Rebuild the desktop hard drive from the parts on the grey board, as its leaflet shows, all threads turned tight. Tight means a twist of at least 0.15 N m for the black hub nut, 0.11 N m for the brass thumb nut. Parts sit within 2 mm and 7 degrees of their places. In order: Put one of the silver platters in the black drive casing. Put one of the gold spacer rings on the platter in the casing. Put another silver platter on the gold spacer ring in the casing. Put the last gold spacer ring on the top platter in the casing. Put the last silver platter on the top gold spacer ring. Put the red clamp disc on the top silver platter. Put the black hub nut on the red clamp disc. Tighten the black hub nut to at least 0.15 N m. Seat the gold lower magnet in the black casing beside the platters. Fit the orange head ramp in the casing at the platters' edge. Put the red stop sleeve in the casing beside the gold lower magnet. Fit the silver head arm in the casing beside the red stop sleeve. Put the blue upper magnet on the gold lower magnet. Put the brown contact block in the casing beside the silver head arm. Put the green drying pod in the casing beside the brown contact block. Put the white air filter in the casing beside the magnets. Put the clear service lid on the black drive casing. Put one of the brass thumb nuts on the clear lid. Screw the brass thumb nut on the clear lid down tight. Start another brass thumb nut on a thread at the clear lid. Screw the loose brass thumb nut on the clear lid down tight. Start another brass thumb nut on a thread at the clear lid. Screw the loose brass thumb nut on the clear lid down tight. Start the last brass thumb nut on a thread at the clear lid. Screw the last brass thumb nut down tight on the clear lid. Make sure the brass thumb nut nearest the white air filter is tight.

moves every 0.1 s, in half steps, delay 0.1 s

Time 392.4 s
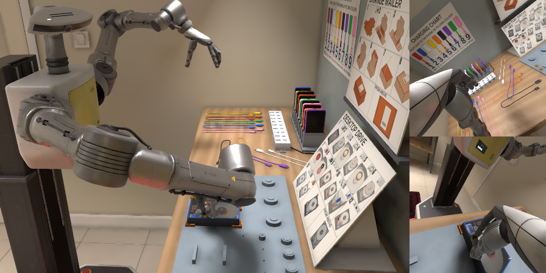C522 R499655480498600504446496584000t518539623i521563624m507547571r489545563e454580410 L497584638500600500400500509103t509510633i525388635m506387635r489387631e399547688

R500504497t501506498i502495498r500501500
R500502497500492500500t500499500i501500500r500500501
R499502498500450500500i501501500e538492534
R499502498500406500500t500499500i501502500
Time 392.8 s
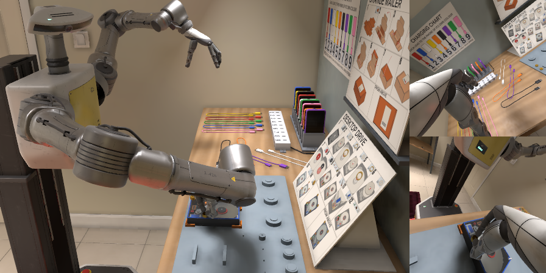C522 R499655480498600504444496583000t518539623i520563624m507547571r489546563e454580410 L497584638500600500400500509103t509510633i525388635m506387635r489387631e399547688

R501502502500380500500t500499500
R502502503497376500500t499497499i500504500
R501500502497374500500t499493499i499506500m500500503r500499503e565474586
R500502497497374500500i498506499m500500506r500499505
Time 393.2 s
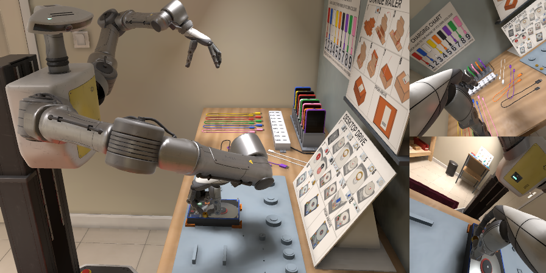C522 R498655480497600502403496524003t517537623i520565624m507547571r489545563e467579423 L497584638500600500400500509103t509510633i525388635m506387635r489387631e399546688

R500504497497374500500i498503500m500500507r500499505
R500506497497382500500t500499500m500500506r500499505
R502504499496424501500
R502502499496468501500
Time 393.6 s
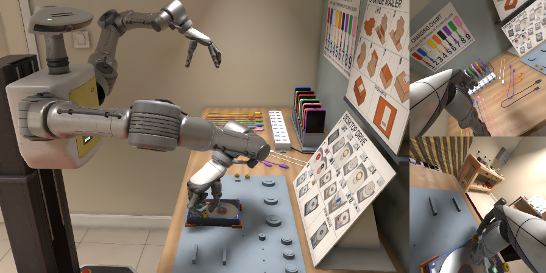C522 R498655480497600499419497441012t516531622i518570624m507547578r489544569e475574435 L497584638500600500400500509103t509510633i525388635m506387635r489387631e399547688

R503502498498494501500m500500501
hold
hold
Rt500502500i500497500r500500501
